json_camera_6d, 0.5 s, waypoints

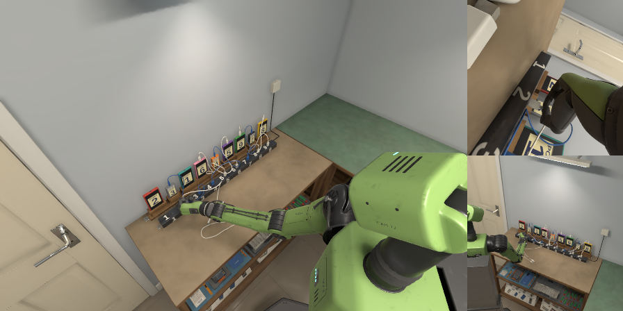R -243 207 1163, -48 -45 75, -87 36 -34, 0, tips 16 39 107, 19 50 108, 7 46 62, -10 44 56. Base. Camera 1041, -3 -70 -72
{"arm": {"position": [-0.243, 0.207, 1.163], "rotation": [0.116, 0.816, 0.567, -0.867, 0.362, -0.342], "gripper": 0.000, "thumb": [0.016, 0.039, 0.107], "index": [0.019, 0.050, 0.108], "middle": [0.007, 0.046, 0.062], "ring": [-0.010, 0.044, 0.056]}, "base": [0.000, 0.000, 0.000]}

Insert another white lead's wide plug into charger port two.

{"arm": {"position": [-0.246, 0.207, 1.167], "rotation": [0.123, 0.818, 0.561, -0.868, 0.363, -0.339], "gripper": 0.000, "thumb": [0.021, 0.061, 0.091], "index": [0.024, 0.030, 0.091], "middle": [0.007, 0.046, 0.063], "ring": [-0.010, 0.044, 0.056]}, "base": [0.000, 0.000, 0.001]}
